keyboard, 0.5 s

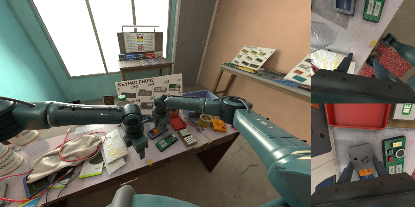R 27 511 435, 0 100 0, 59 0 -81, 57. L -77 441 254, 0 100 0, 57 0 -82, 60. Base. Head -14 36. Camera 531, 0 59 81, 100 0 0

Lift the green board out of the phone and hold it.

R> r5 z11
